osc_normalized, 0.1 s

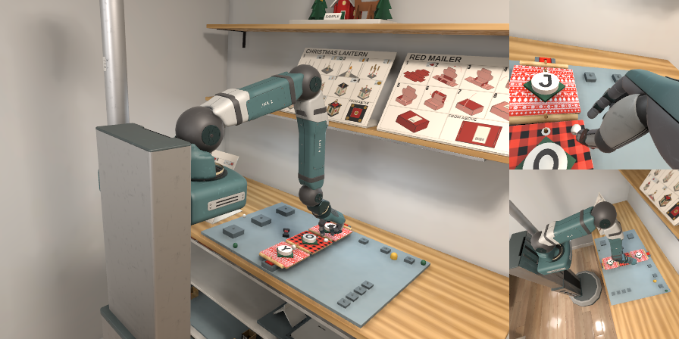R 597 -53 962, 21 30 -93, 82 -58 0, 11, tips 15 28 125, 15 65 126, 7 44 74. Base. Camera -484 -718 1582, 68 66 -30, 71 -70 5

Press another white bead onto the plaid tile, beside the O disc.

[-0.001, 0.002, -0.006, 0.000, 0.000, 0.000, 0.77, 0.000, 0.000, 0.000, 0.000, 0.000, 0.000, 0.000, 0.000, 0.000, 0.000, 0.000, 0.000]
